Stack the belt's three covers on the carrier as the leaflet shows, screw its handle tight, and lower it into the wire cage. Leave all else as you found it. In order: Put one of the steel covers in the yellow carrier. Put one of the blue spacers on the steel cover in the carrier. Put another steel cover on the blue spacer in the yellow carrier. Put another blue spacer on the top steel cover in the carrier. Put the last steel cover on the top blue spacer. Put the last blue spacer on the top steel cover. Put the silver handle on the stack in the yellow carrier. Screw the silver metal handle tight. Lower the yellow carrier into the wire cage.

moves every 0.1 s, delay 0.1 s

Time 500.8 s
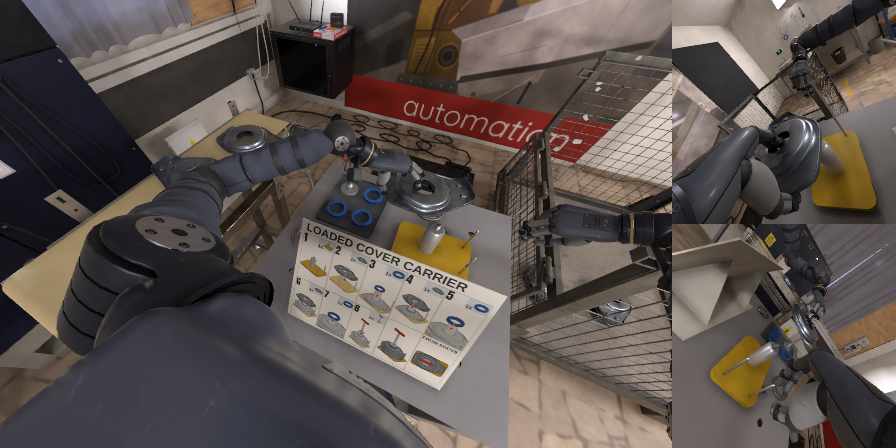C555 R619619321488594532409477535022t515528625i524565625m507565625r490540566l478539560e610588233 L543611353534594497406535501055t515486623i524416625m507416625r490457556l478458551e427588336 E538554

L526511492500518496500
L525511493500518496500
L522510494499516497500
L519507494499513497500
L514504495500510497500
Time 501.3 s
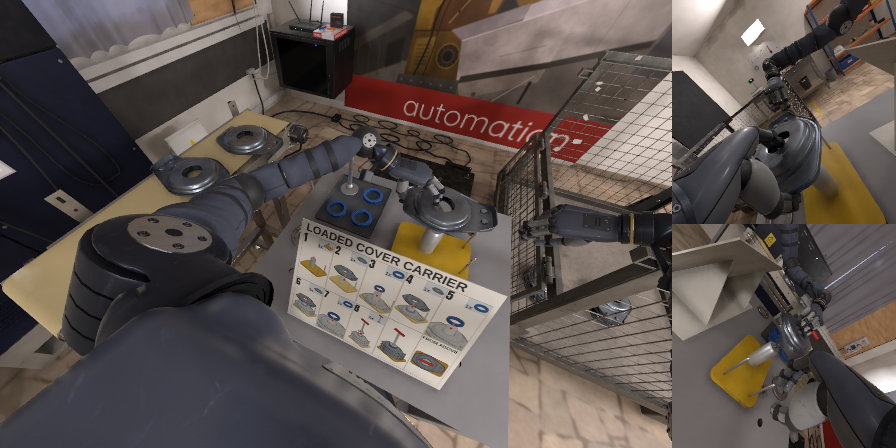C555 R619619321488594532409477535022t515528625i524565625m507565625r490540566l478539560e610588233 L557618349535592485412538530055t515486623i524416625m507416625r490457556l478458551e446595337 E538554

L509502496500507497500
L504499498
hold
L499497500499500498500
L499497499498500498500
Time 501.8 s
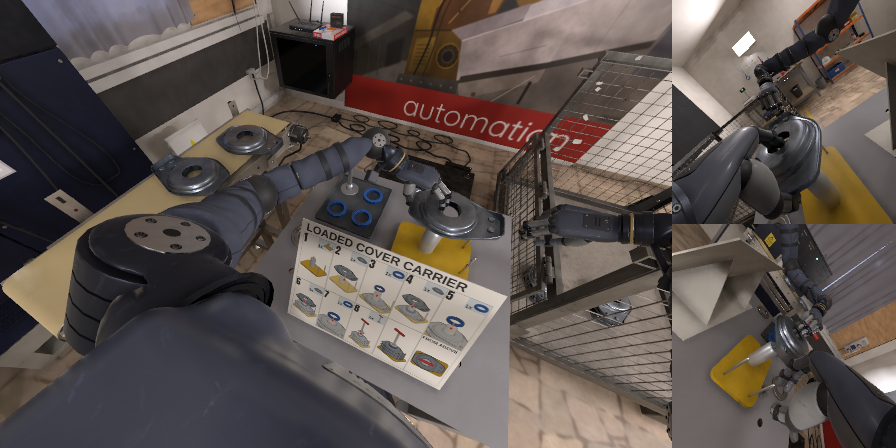C555 R619619321488594532409477535022t515528625i524565625m507565625r490540566l478539560e610588233 L560619348535592482416539537055t515486623i524416625m507416625r490457556l478458551e453596337 E538554

hold
hold
L500497500499500498500
hold
R499499499
L499498499
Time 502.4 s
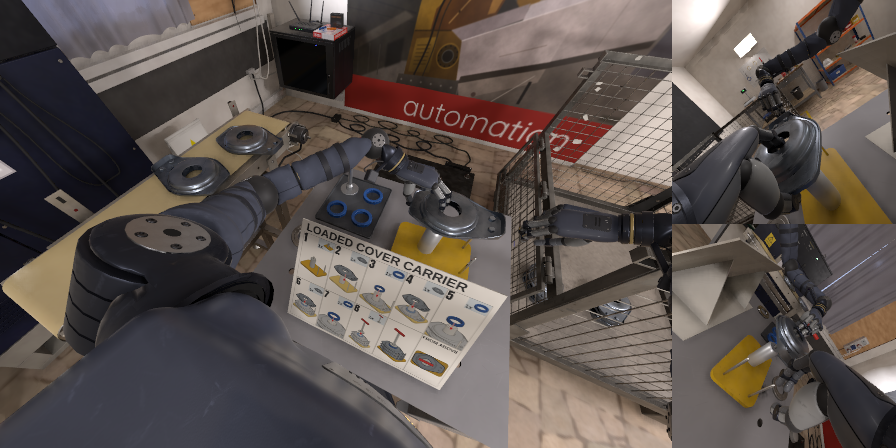C555 R619618321488594532409477535022t515528625i524565625m507565625r490540566l478539560e610588233 L560619348536591481416541537055t515486623i524416625m507416625r490457556l478458551e453596337 E538554

hold
R500499499
hold
Lt504471496e497494504
Le494485509
Le492479512
Le493478512
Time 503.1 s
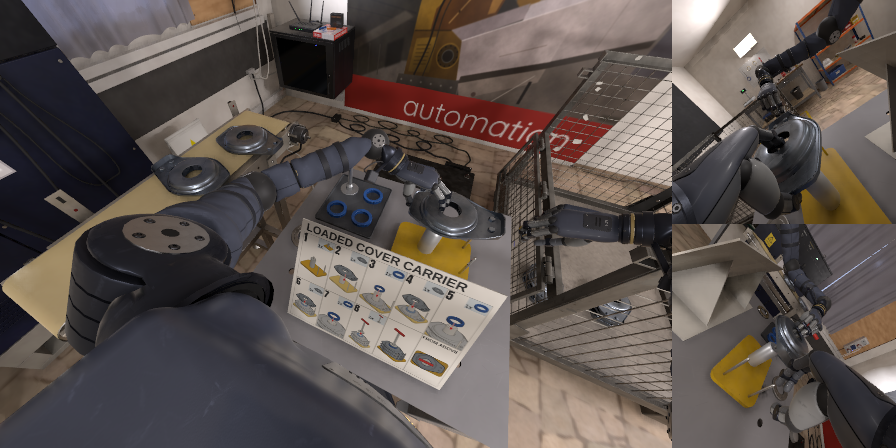C555 R619618321488594532409477535022t515528625i524565625m507565625r490540566l478539560e610588233 L560620348536591481416541537056t515487624i524416625m507416625r490457556l478458551e452593338 E538554

Lt502468494i500516498m498519494e494478511
Lt502466493i500517498m498520494e496478510
Lt502466493i500518498e497479509
Le498480508
Lt502471495i500518498e499479508
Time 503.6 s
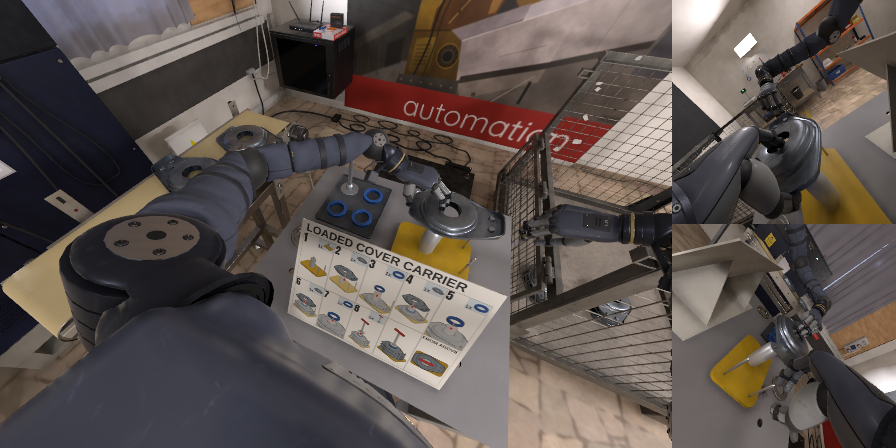C555 R619618321488594532409477535022t515528625i524565625m507565625r490540566l478539560e610588233 L560619348536591481416541537052t516484623i524417625m506418625r490457556l478458551e449581344 E538554

Lt499494500i499516497m500517495e499479507
Lt498504503i499512498m500513497r500499499e501481506
Lt498508503i499508499m501509499
Lt499508502i499505499m501505499
Lt500506501i499503500m501503500
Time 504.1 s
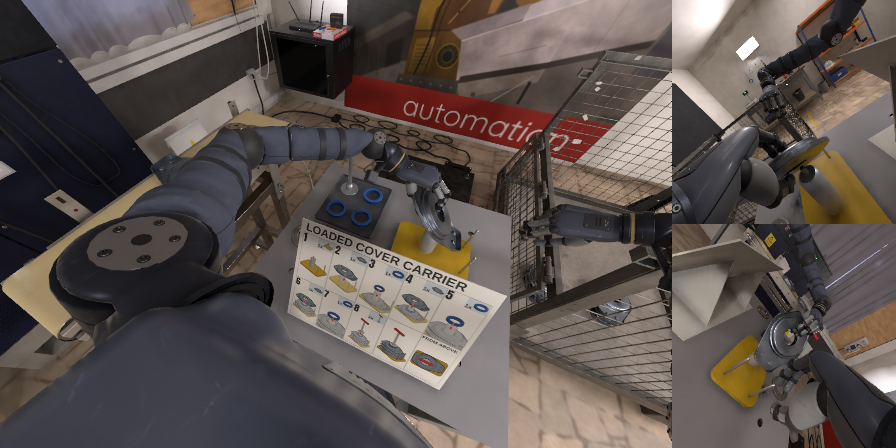C555 R619618321488594532409477535022t515528625i524565625m507565625r490540566l478539560e610588234 L561618348538590480417543536024t515467623i524428625m505430624r490457555l478458551e449572348 E538554

Lt500504501i500502500m500502500r500500501
Lt500503501i500502500m500501500r500501502l500500501
R497502501501499501500 Lt500497499i499507498m500504498r500501503l501501502
R493507503502499502500 Lt501487497i499511498m499508497
R489511505502499503500t500499500i500501500m500501500 L498499500t501483495i499513497m499510496r500500499
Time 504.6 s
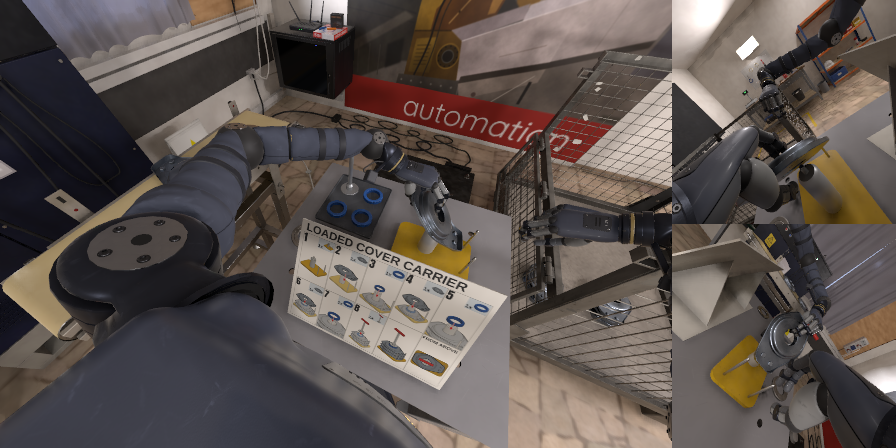C555 R619619321488594533409476534022t515528625i524565625m507565625r490540566l478539560e610588234 L561619348537591480417542536032t515475624i524427625m506429625r490457557l478459552e449572347 E538554

R486513506502499503500 L498498500t501487496m499510496l500499499
R486513506502499503500 L499498500500501499500t500492498i499516496m500513495
R486513505503499504500 L500499500501501497500t500497500m500513496
R486513506503498504500t500499500m500501500 L501500499501501496500r500499499
R486513506502498504500 L501500498501502495500
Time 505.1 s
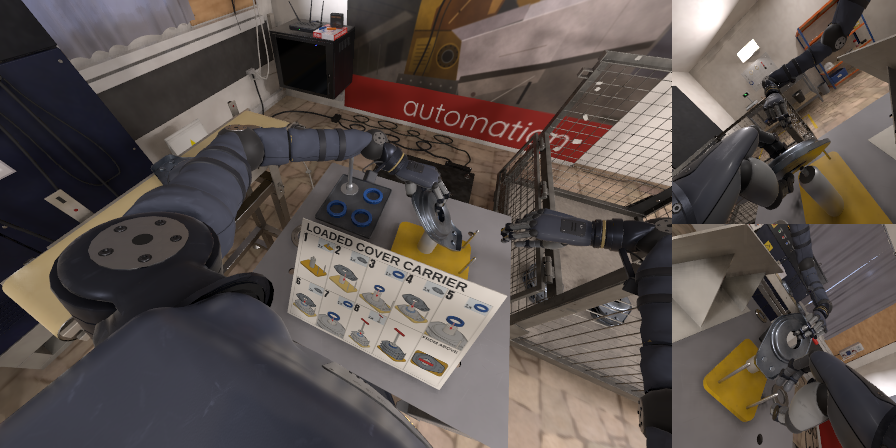C555 R612626324481591536410469531024t515527625i524566625m507566625r490540566l478539560e606593235 L561618348540590480418544537018t516464621i524429625m507432624r490457557l478458551e449573347 E538554

R487513506502499503500i500501500 L502501498501502495500
R489512505502499503500 L504501498501502495500
R493507502 L505502497501502495500
R496502501501500501500 L506503495500501496500
L507504495500500496500t500493499i499511497l500500499
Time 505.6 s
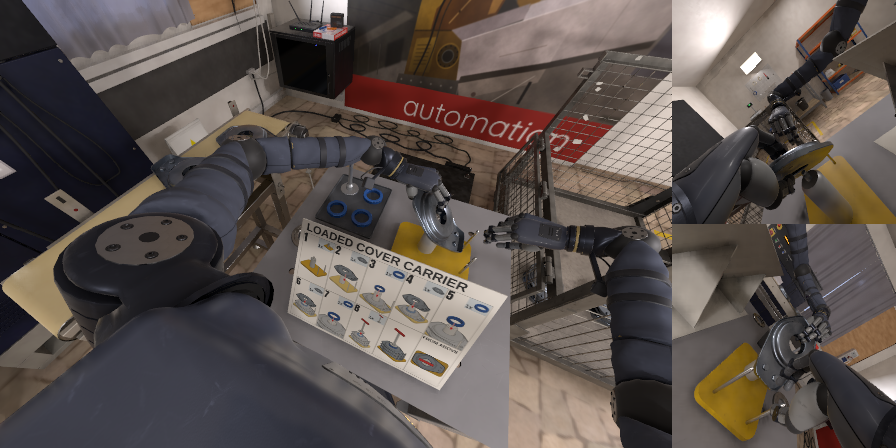C555 R606631327475589539411463528025t515527625i524567625m507567625r490540566l478539560e602596237 L563619347546586480424551540018t515465622i524432625m507434625r490457556l478458551e450578345 E538554

L508505495501500496500
L506506497t501485496i499511497m499511496
Lt501481495i499509498
Lt501481494
Li499510498
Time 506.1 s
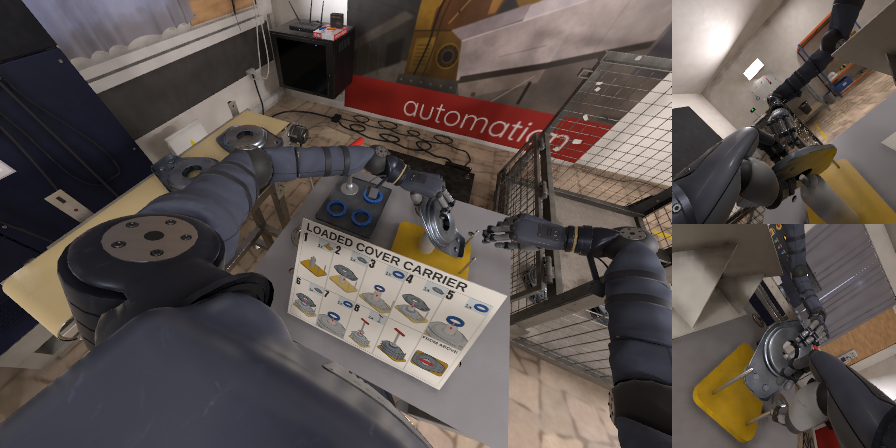C555 R605632327475588539412462528025t515527625i524567625m507567625r490540566l478539560e602596237 L567622345551584480427555541018t515470624i524436624m506437623r490457556l478458550e452582344 E538554

hold
R500502500500501501500
R499505500501502503500
R497508501501503505500t500501500i500499500m500499500
R496511502501505507500
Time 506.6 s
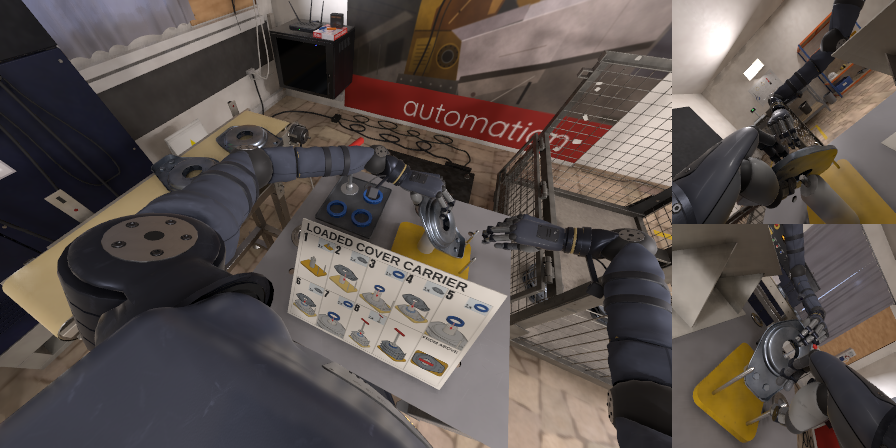C555 R605632327474588540412461529025t515527625i524567625m507567625r490540566l478539560e602597237 L567622345551583480427555541018t515469624i524436625m506437624r490457556l478458550e452582344 E538554

R495512502502506508500t500504500r500500499
R495513502502506508500t500501500i500499500m500499500
R495513502502505508500t500503499i500498500m500499500
R495512502502505508500t500499500
R495513502502506508500t500502500m500499500
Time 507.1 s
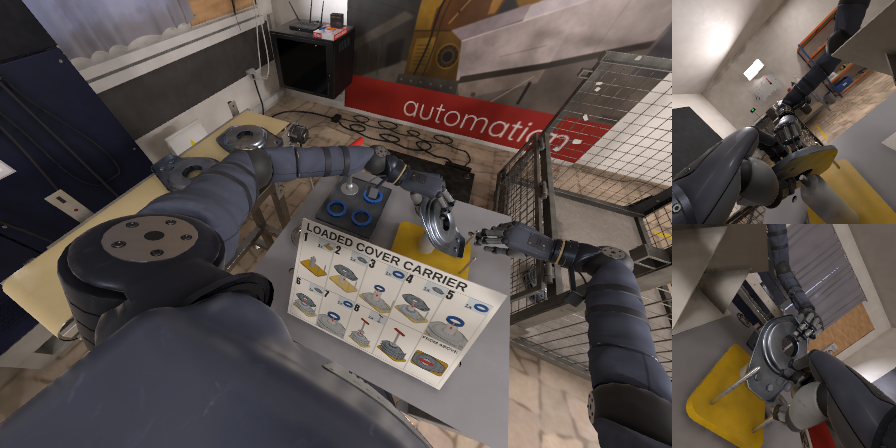C555 R603639329466582546423448536021t515529624i524566625m507566625r490540566l478539560e598601237 L567622345551583480427555541018t515469624i524436625m506437624r490457556l478458550e452582344 E538554

R496513502502506508500t500506499i500498499m500497499r500500499l501500499
R495512502501505507500t500502500i500499500m500499500r499500500l501500500
R493511503501504505500t500498500r500500501
R493510503501502503500r500500501
R492509503
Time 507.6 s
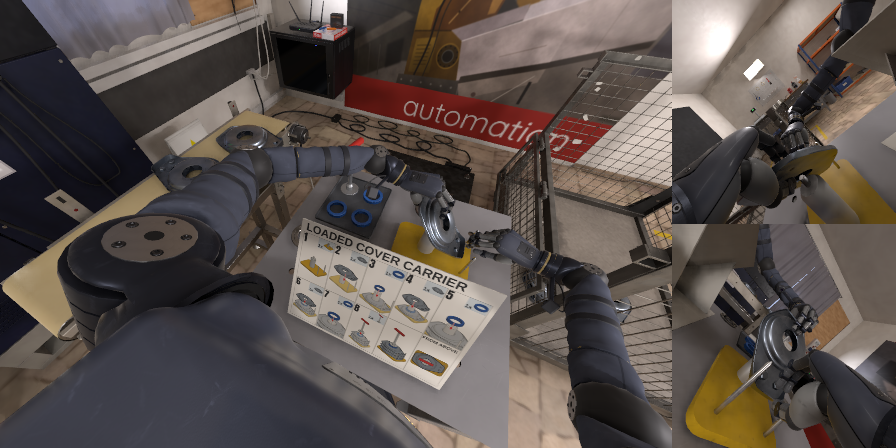C555 R600646330460576551434437541017t515532624i524564625m507564625r490540566l479539559e594605237 L567622345551583480427555541018t515469624i524436625m506437624r490457556l478458550e452582344 E538554

R491508504500500501500
R491509503
R494506502
R496504501 L498500500
L498500501500500500500
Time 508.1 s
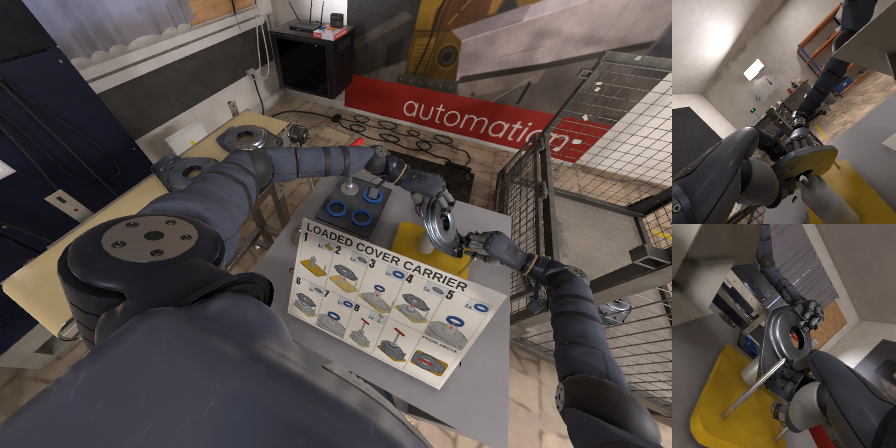C555 R596650332458574552436435541019t515530624i523563625m507564625r490540566l479539560e592605240 L567622345551583480427555541018t515469624i524436625m506437624r490457556l478458550e452582344 E538554

hold
Rt500504500i500496500m500495500 Li498511496m500508497
hold
Rt500504500i500496500m500495500
Rt500504500i501496500m500495500
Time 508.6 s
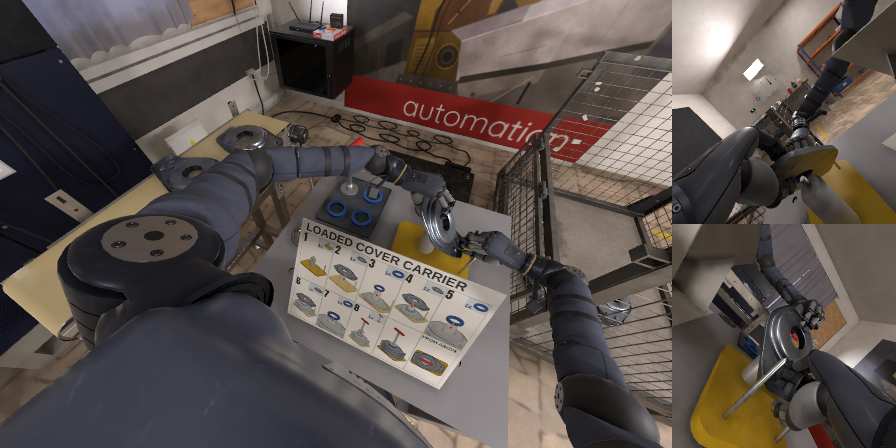C555 R596650332458574552436435541012t515533624i523560625m507560625r490540566l479539560e592605240 L567622345551583480427555541018t515469624i524436625m506437624r490456556l478458550e452582345 E538554

Rm500495500
Rt500504501i500497501m499500500
Rt500504500i500502500m500501499
Rt500501499i500501500m500498499
Rt501515494i499492497m500490496r500500499l500500499 L497501501
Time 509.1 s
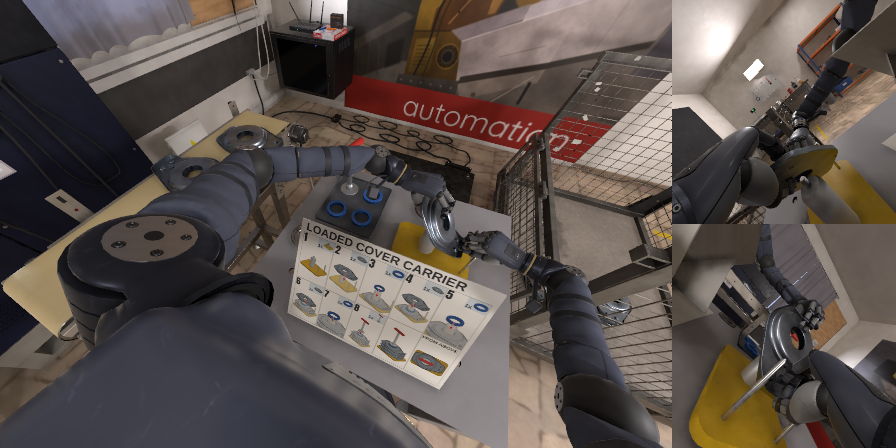C555 R596650332458574552436435541005t515537625i524556625m506558625r490540566l479539560e592605240 L567622345551583480427555541018t515469624i524436625m506437624r490456556l478458550e452582345 E538554

Rt504530485i497484493m499483492r500500497l500500497
Rt506539477i496479490m498479488
Rr500500497l501500497
Ri496480490r500500497
Rt507531480r500500497l500500498
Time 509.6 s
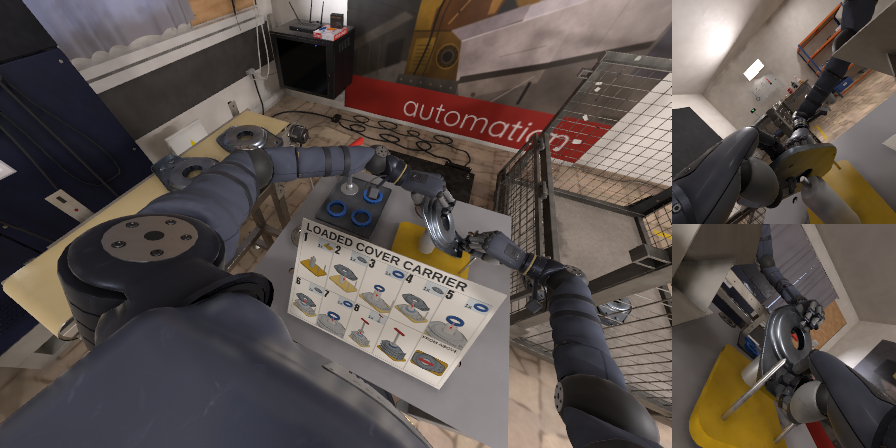C555 R596650333458574552436435541000t513546621i521553624m506554624r490540563l479539557e591605240 L567622345551583480427555541018t515469624i524435625m506437624r490456556l478458550e452582345 E538554

Rr500500497l500500498
hold
Ri495483491r500501497l500501498
R501501498t506528483i495485493m499484491r500500499l500500499
R504498497t504513494i498495497m500493496r500500502l500500502
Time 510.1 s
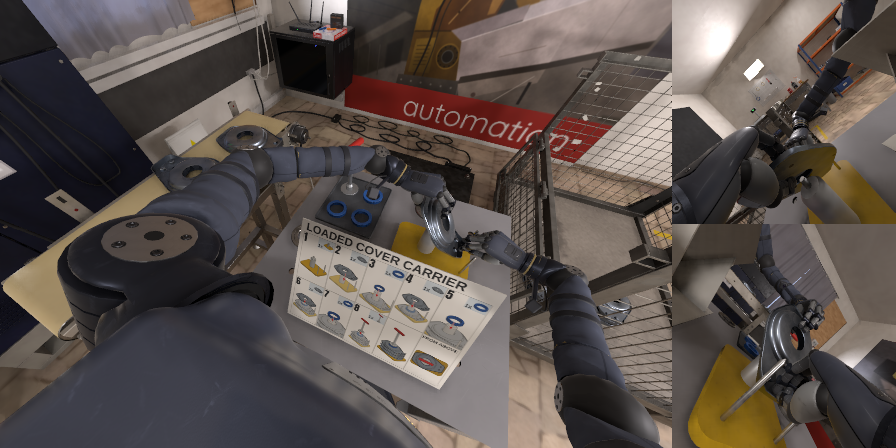C555 R596650333458574552436435541000t514545621i524552624m506553624r491540559l479540553e591605240 L567622345551583480427555541018t515469624i524435625m506437624r490456556l478458550e452582345 E538554

R507494496t502492502i502507501m500506500r500500504l500499506
R508491496t502484503i504511502m501510501r500500504
R507489496500499499500t500483504i502511502 L497499501500501499500
R505487497500498498500t500490502i501505501m500505501r500500502l500500502 L495500502499501497500
R503486498499497498500r500500502 L493501503498501496500
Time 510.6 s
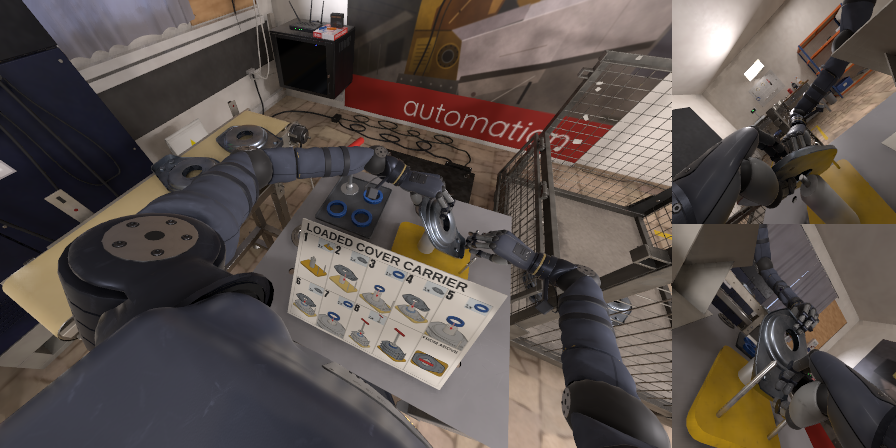C555 R599646331459575552435436541014t515533624i523563625m507562625r491540563l478539558e593605238 L567622345552583479428556541018t515469624i524436625m506437624r490456556l478458550e452583344 E538554

R501486498499497498500e508496496 L492501504498502495500
R501486498499497497500r499500502e508496495 L493502504498502495500
R501487498500497498500 L493503503498501495500e498514493
R500490499500498499500r500500501 L493503503498501495500e498514492
R500495499 L492505503498501495500e498513493
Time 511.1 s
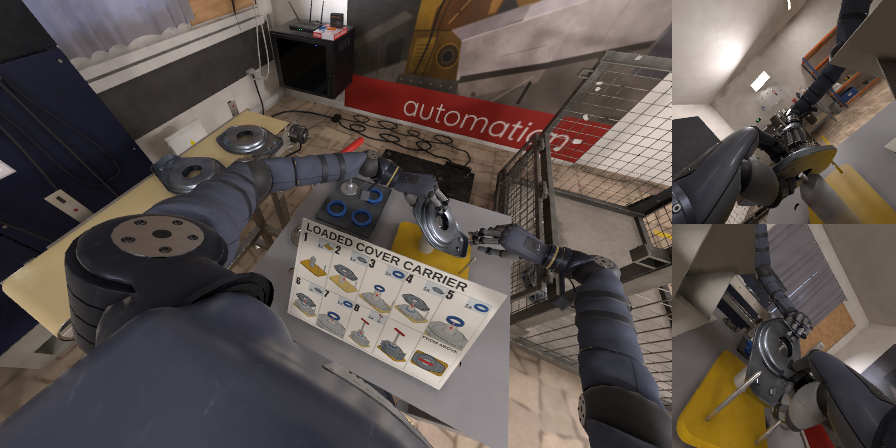C555 R600639330459577549430439538019t515530625i524564626m506564625r490540566l478539560e597603236 L565624346559577475435564541018t515469624i524436625m506437624r490456556l478458550e451589341 E538554

L492506504498500496500e498513493
L493507503498500496500e498513492
R499500500 L494506503499500497500e499509494
Le499504497
hold
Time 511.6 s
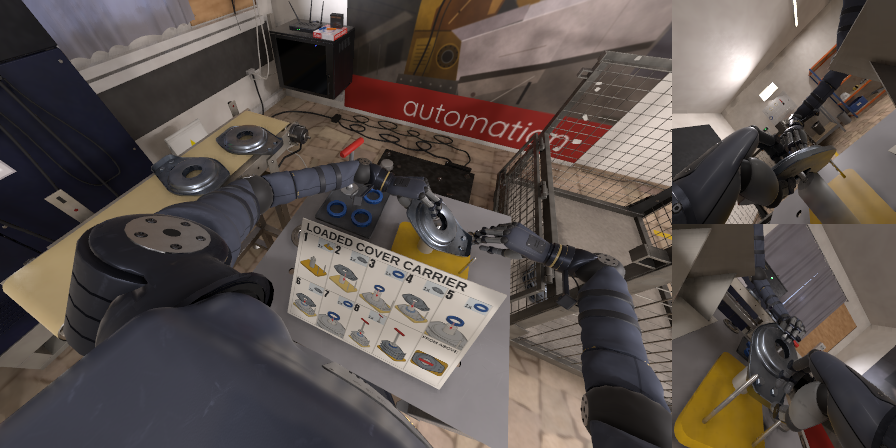C555 R600638329459577548430439537019t515530625i524564626m506564625r490540566l478539560e597603236 L563626347566569471442572538018t515468624i524435625m507436624r490456556l478458550e450596337 E538554

hold
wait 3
R499500501
hold
hold
hold
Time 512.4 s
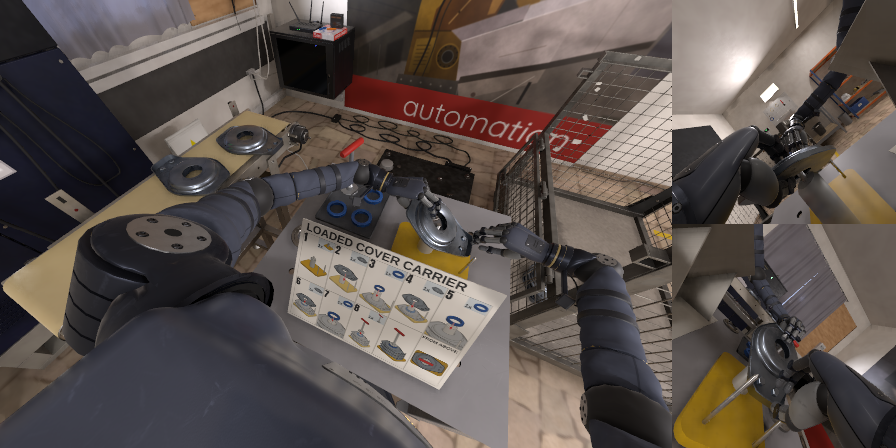C555 R600638330459577548430439537019t515530625i524564626m506564625r490540566l478539560e597603236 L563626347567569471442572538018t515468624i524435625m507436624r490456556l478458550e451597337 E538554

R499504501501501502500
R497509501501502504500t500501500
R495511501501502504500
R494511501501501504500
R494511502
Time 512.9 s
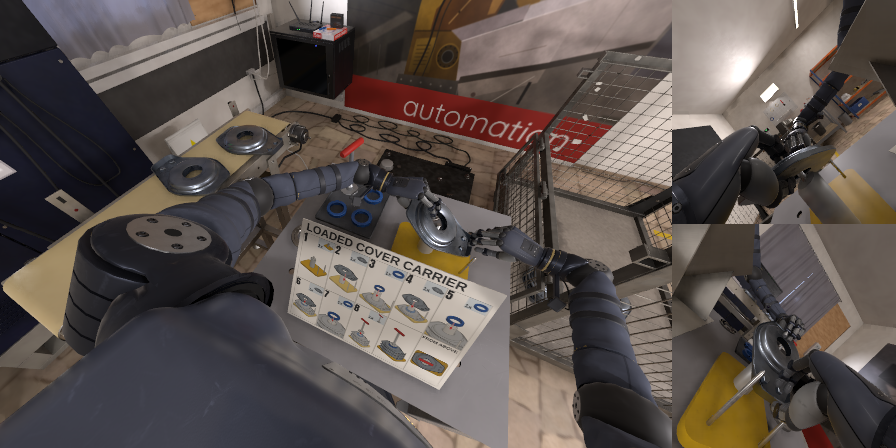C555 R599641330457575550433436538018t515530625i524564626m506564625r490540566l478539560e596603237 L563626347567569471442572538018t515468624i524435625m507436624r490456556l478458550e451597336 E538554

R495510503
R497506502
hold
hold
Rt500504500i500495500m500496500
Rt500505500i500494500m500495500
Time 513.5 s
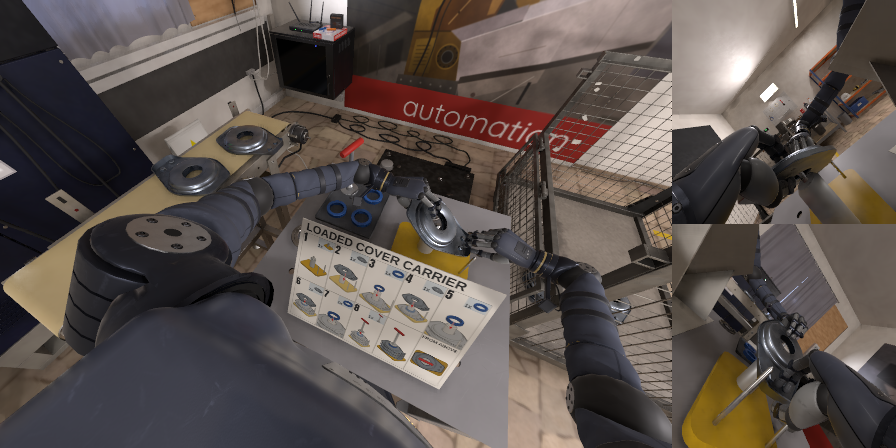C555 R597645331455573551435434538018t515531625i524564626m506564625r490540566l478539560e594603240 L563626347566569471442572538018t515468624i524435625m507436624r490456556l478458550e451597337 E538554

Rt500505500i500493500m500495500
Rt500505500i500492499m500495500
Rt500505500i500491499m500495500
Rt500505500i499490499m500500499
Rt500509497i498493498m500495498l501500499
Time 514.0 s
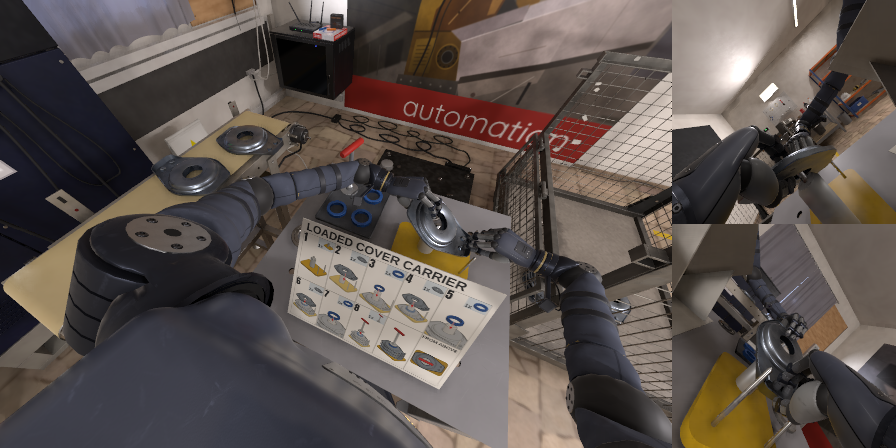C555 R597644331455573551435434537006t515537625i525558627m506558626r490540566l478539560e594603240 L563625347566569471442572538018t514468624i524435625m507435624r490456556l478458550e451597337 E538554

Rt502525488i497487493m499487493r500501498l501500498
Rt505538478i495480489m498480489r500500497l501500497
Rt506540475i495479489m498479487r500500497
Rt506540476m497478487r500500497l501500497
Rr500500497
